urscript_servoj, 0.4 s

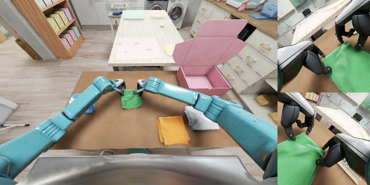R joints 56 20 -74 92 23 -63 68, 523 -2 837, 0 20 -98, 99 16 3, 26, tips 15 18 124, 15 75 125, 6 43 74. L joints 35 25 -42 100 22 -66 41, 527 106 838, 1 -20 -98, -99 14 -4, 26, tips 15 -19 124, 15 -76 125, 6 -44 74. Torso joints 320. Base. Head 0 54. Camera 137 0 1365, 58 0 -81, 0 -100 0
servoj([0.9823, 0.3496, -1.2955, 1.6076, 0.3952, -1.0967, 1.1868]) # right
rq_move(186) # right
set_thumb([0.015, 0.018, 0.124]) # right
set_index([0.015, 0.075, 0.125]) # right
set_middle([0.006, 0.043, 0.074]) # right
servoj([0.6023, 0.4393, -0.7327, 1.7428, 0.3920, -1.1447, 0.7100]) # left
rq_move(186) # left
set_thumb([0.015, -0.019, 0.124]) # left
set_index([0.015, -0.076, 0.125]) # left
set_middle([0.006, -0.044, 0.074]) # left
set_torso([0.320])
set_base([0.000, 0.000, 0.0000])
set_head([-0.0015, 0.9495])

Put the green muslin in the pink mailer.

servoj([0.9636, 0.3426, -1.2994, 1.5881, 0.3746, -1.0736, 1.1920]) # right
rq_move(185) # right
set_index([0.015, 0.076, 0.125]) # right
set_middle([0.006, 0.043, 0.075]) # right
servoj([0.5976, 0.4273, -0.7393, 1.7122, 0.3867, -1.1258, 0.7053]) # left
rq_move(185) # left
set_thumb([0.015, -0.018, 0.124]) # left
set_middle([0.006, -0.044, 0.075]) # left
